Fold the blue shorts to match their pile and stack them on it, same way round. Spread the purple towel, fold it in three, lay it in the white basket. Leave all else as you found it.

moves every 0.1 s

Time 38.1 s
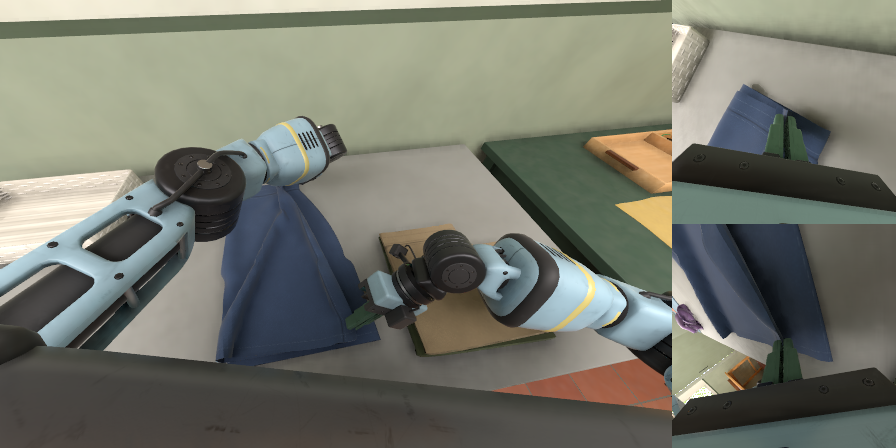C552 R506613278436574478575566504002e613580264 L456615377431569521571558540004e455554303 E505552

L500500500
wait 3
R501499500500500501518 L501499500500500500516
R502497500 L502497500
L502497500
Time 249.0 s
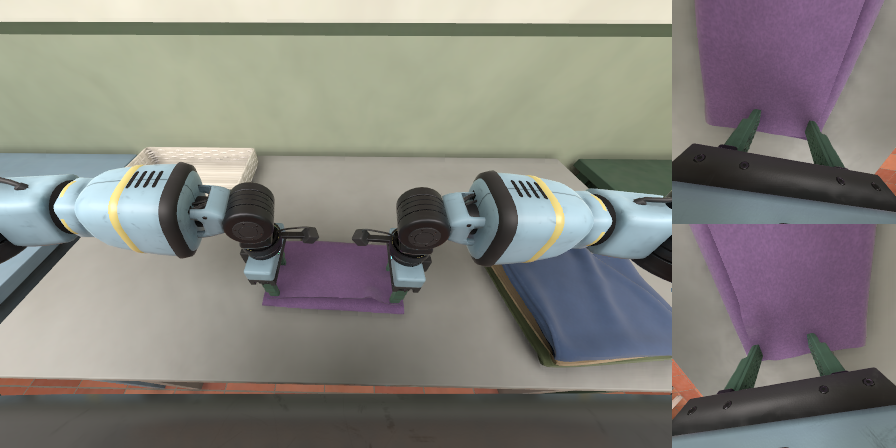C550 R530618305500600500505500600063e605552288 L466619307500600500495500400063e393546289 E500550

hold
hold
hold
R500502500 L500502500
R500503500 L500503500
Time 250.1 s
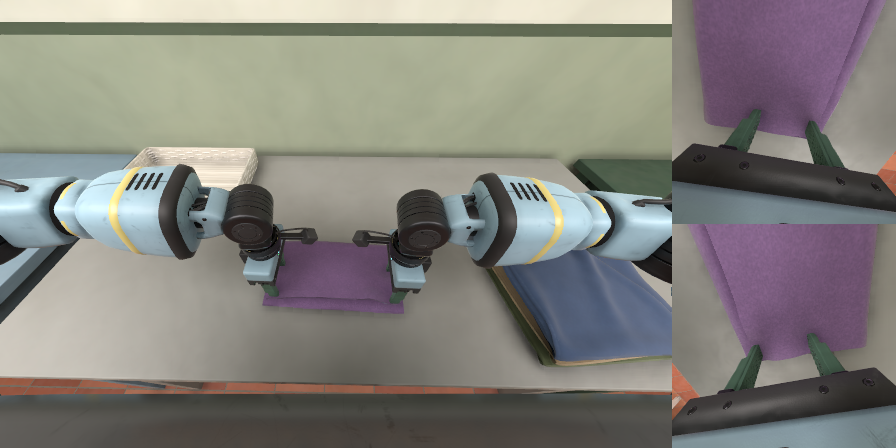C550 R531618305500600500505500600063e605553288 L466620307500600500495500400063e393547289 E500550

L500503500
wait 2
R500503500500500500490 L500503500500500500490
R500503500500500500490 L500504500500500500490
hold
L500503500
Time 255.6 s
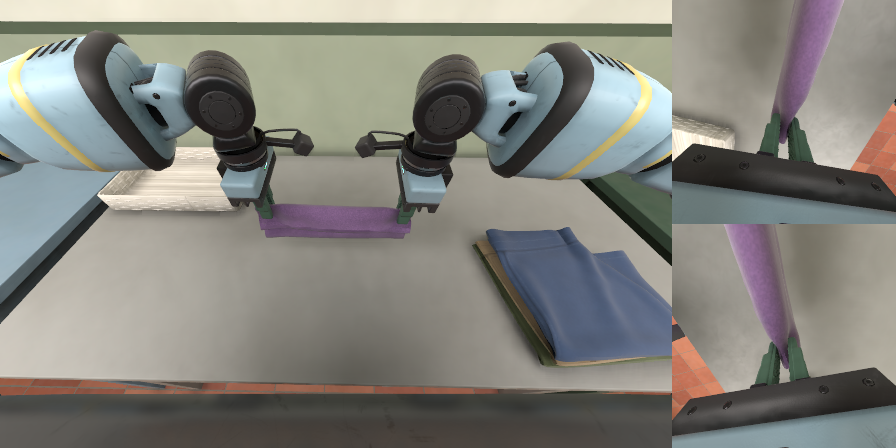C550 R531581323501600509505491599012e601534290 L466582325500600509495509401012e396529288 E500550

R500494522 L500495522e509496504
R500496521 L500497521
R500499520 L500498519
R501500514 L500499514
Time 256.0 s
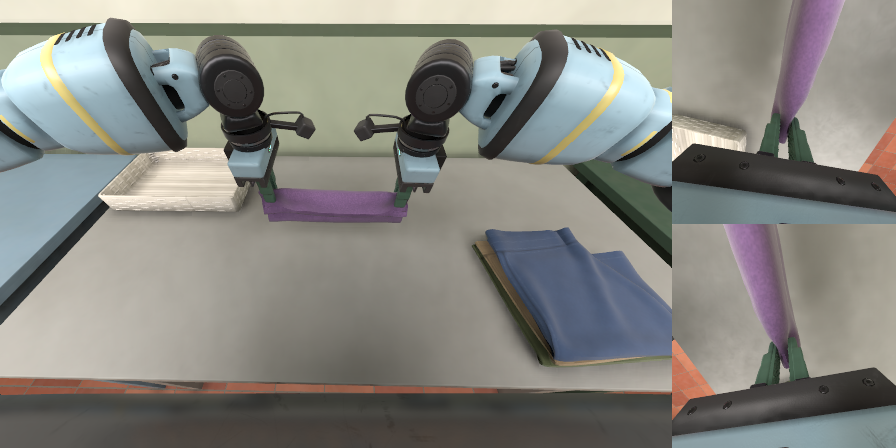C550 R531579332501600510505490599012e598533292 L466581335500600510495510401012e399528290 E500550

R500499506
R500499501
hold
hold
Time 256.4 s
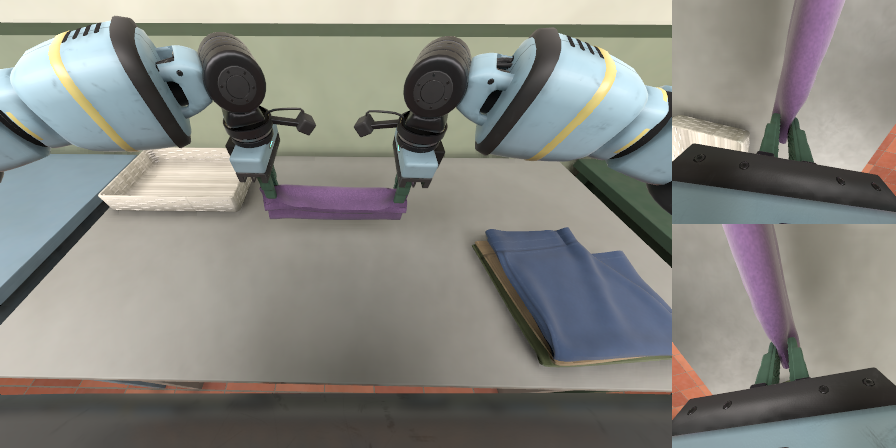C550 R531579334501599510505490599012e597533292 L467581336500600510495510401012e400529291 E500550

hold
hold
hold
hold
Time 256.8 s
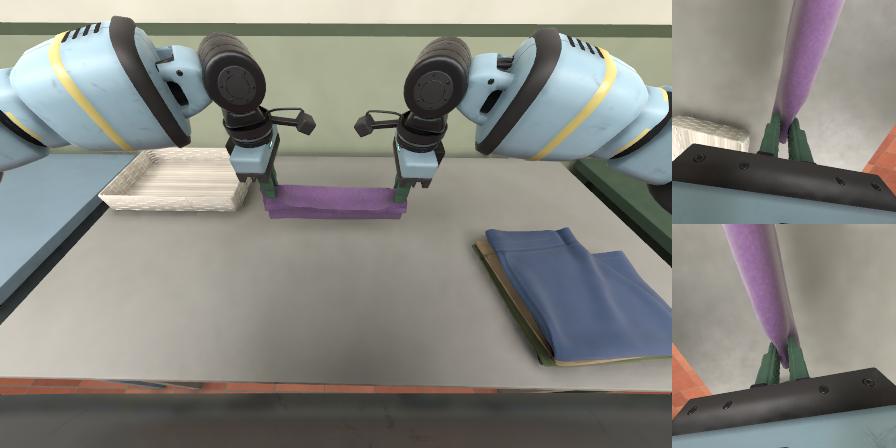C550 R531579334501600510505490599012e597533292 L467581336500600510495510401012e400528291 E500550

hold
hold
hold
hold
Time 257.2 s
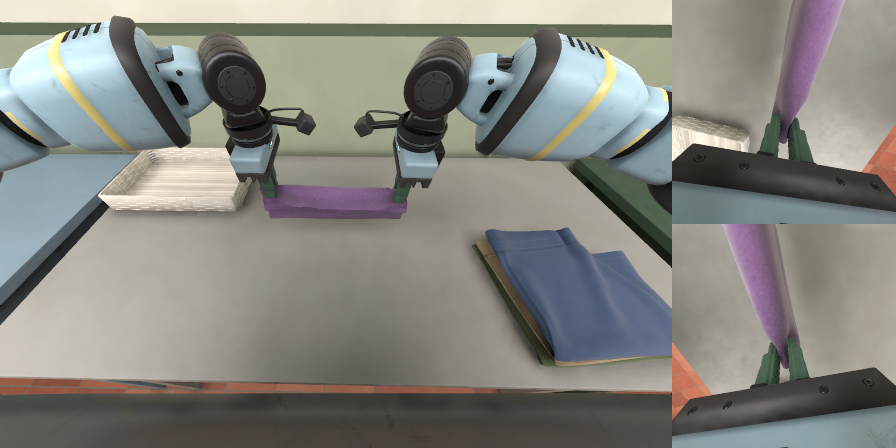C550 R531579334501600510505490599012e598533292 L467581336500600510495510401012e400528291 E500550

hold
hold
hold
hold
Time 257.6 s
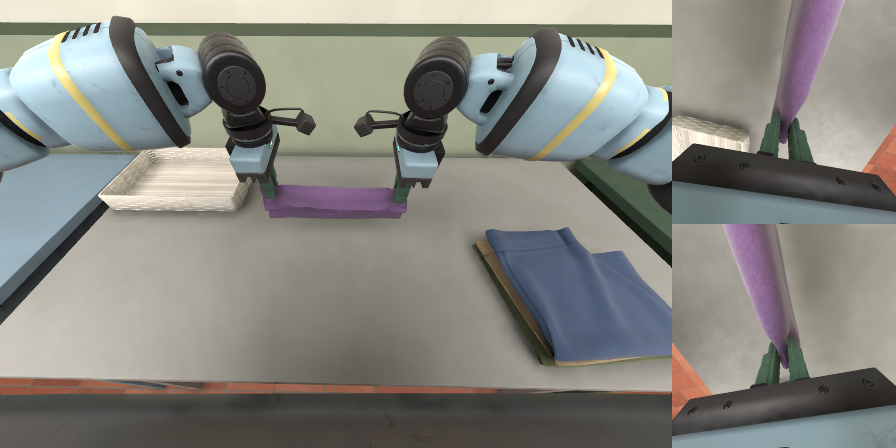C550 R531579334501600510505490599012e598533292 L467581336500600510495510401012e400529291 E500550

hold
hold
hold
hold
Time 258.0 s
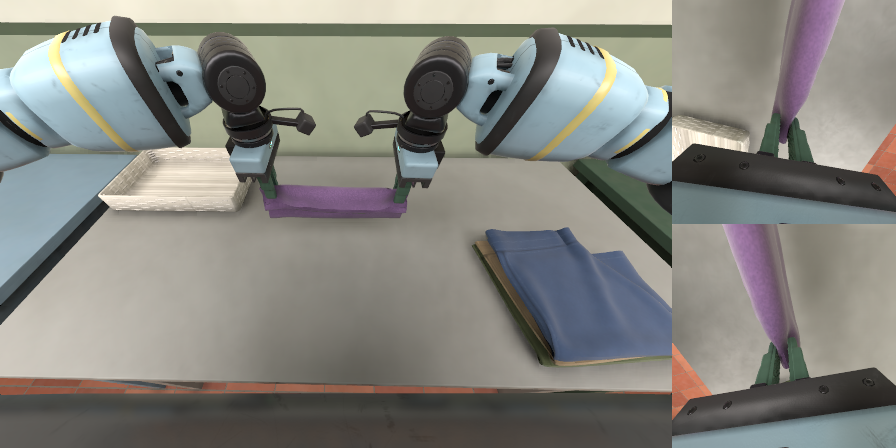C550 R531579334501600510505490599012e598533292 L467581336500600510495510401012e400529291 E500550

hold
hold
hold
hold
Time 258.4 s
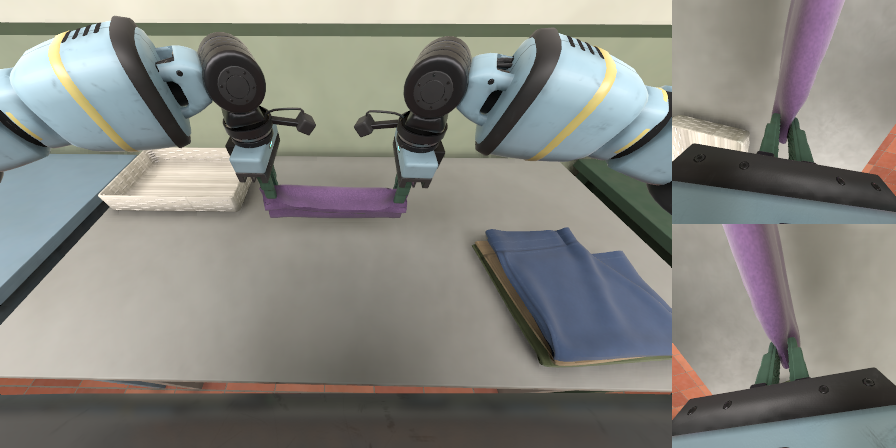C550 R531579334501600510505490599012e598533292 L467581336500600510495510401012e400529291 E500550

hold
hold
hold
hold
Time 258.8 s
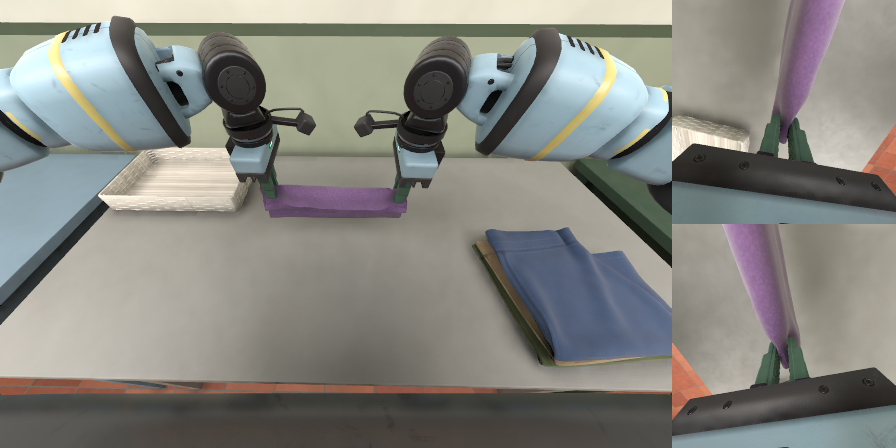C550 R531579334501600510505490599012e597533292 L467581336500600510495510401012e400529291 E500550

hold
hold
B500501500
B501504500
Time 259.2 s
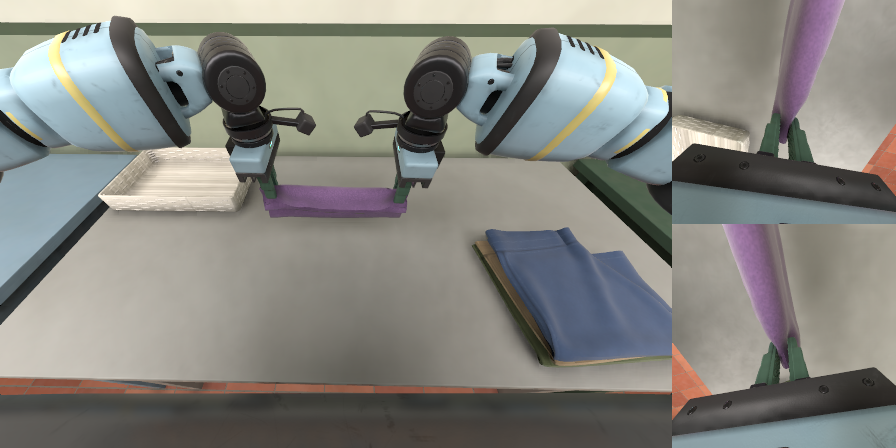C550 R531579334500600510505490599012e597533292 L467581336500600510495510401012e400529291 E500550

B501507500
B502511500
B503516501
B503520501
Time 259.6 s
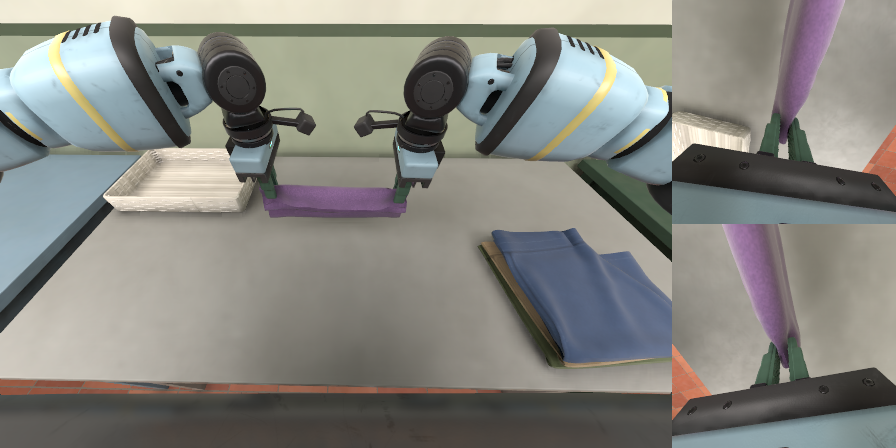C550 R531579334500599510505490599012e597533292 L466581336500600510495510401012e400528291 E500550

L498500501501500500500 B504522501
R499500500501501499500 B505525501
B505528501
B505531501
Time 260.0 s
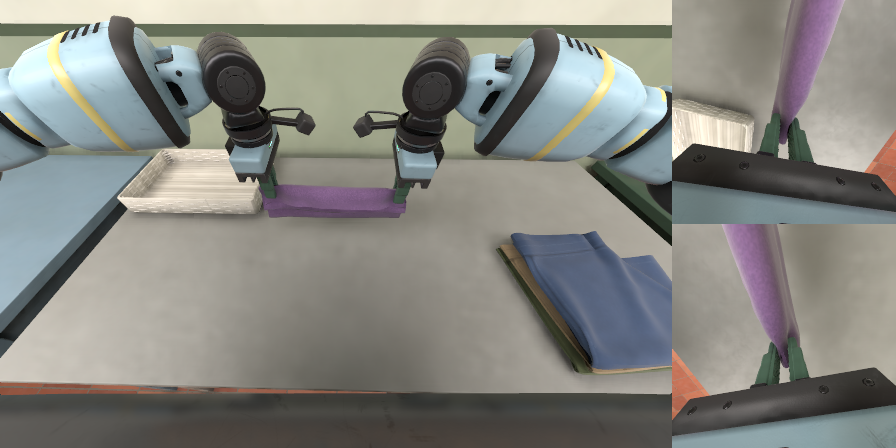C550 R530579334501599510506490599012e597533292 L466580336500599510495510401012e400528291 E500550

B506533501
B506535501
B506537501
B507538501
